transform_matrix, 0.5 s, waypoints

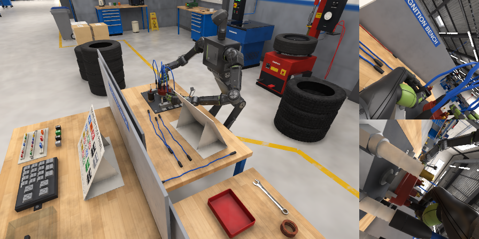R 539 -109 977, 89 43 -13, -43 90 5, 0, tips 15 44 121, 17 55 124, 6 48 121, -10 43 56, -22 42 51. L 537 77 951, 27 -96 1, -96 -27 -6, 8, tips 18 -38 124, 17 -62 126, 0 -59 125, -10 -43 56, -22 -42 51. Base. Camera 1071 1352 1708, -36 -72 -59, -90 44 0
right matrix: -0.137 -0.427 0.894 0.539 -0.013 0.903 0.429 -0.109 -0.990 0.047 -0.129 0.977; gripper: 0.000; thumb: 0.015 0.044 0.121; index: 0.017 0.055 0.124; middle: 0.006 0.048 0.121; ring: -0.010 0.043 0.056; little: -0.022 0.042 0.051
left matrix: -0.058 -0.960 0.272 0.537 -0.003 -0.273 -0.962 0.077 0.998 -0.057 0.013 0.951; gripper: 0.008; thumb: 0.018 -0.038 0.124; index: 0.017 -0.062 0.126; middle: 0.000 -0.059 0.125; ring: -0.010 -0.043 0.056; little: -0.022 -0.042 0.051
base: 0.000 0.000 0.000

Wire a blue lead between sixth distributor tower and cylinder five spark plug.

right matrix: -0.147 -0.429 0.891 0.536 -0.011 0.902 0.433 -0.111 -0.989 0.054 -0.137 0.967; thumb: 0.019 0.072 0.106; index: 0.019 0.038 0.117; middle: 0.005 0.038 0.115; little: -0.021 0.042 0.051
left matrix: -0.039 -0.963 0.266 0.531 -0.013 -0.266 -0.964 0.074 0.999 -0.042 -0.002 0.935; gripper: 0.000; thumb: 0.020 -0.072 0.105; index: 0.020 -0.037 0.117; middle: 0.005 -0.040 0.115; ring: -0.010 -0.044 0.056; little: -0.022 -0.042 0.052
